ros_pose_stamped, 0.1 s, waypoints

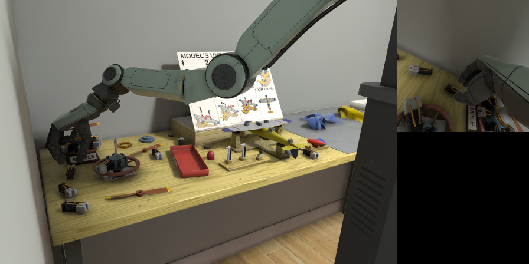R 439 607 854, 0 11 -99, -6 99 11, 27, tips 19 33 149, 31 80 150, 8 79 150, -14 49 79. Camera -414 446 1196, 92 -23 -31, -24 -97 2
pose: {position: {x: 0.4394, y: 0.6068, z: 0.8536}, orientation: {x: -0.032, y: 0.998, z: 0.054, w: 0.001}}
gripper: {position: 0.0271}
thumb: {thumb_x: 0.0192, thumb_y: 0.0331, thumb_z: 0.1490}
index: {index_x: 0.0308, index_y: 0.0797, index_z: 0.1498}
middle: {middle_x: 0.0082, middle_y: 0.0790, middle_z: 0.1496}
ring: {ring_x: -0.0137, ring_y: 0.0487, ring_z: 0.0794}

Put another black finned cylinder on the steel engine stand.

pose: {position: {x: 0.4384, y: 0.6091, z: 0.8299}, orientation: {x: -0.032, y: 0.998, z: 0.054, w: 0.001}}
gripper: {position: 0.0278}
thumb: {thumb_x: 0.0192, thumb_y: 0.0328, thumb_z: 0.1486}
index: {index_x: 0.0308, index_y: 0.0788, index_z: 0.1497}
middle: {middle_x: 0.0082, middle_y: 0.0792, middle_z: 0.1497}
ring: {ring_x: -0.0132, ring_y: 0.0482, ring_z: 0.0799}
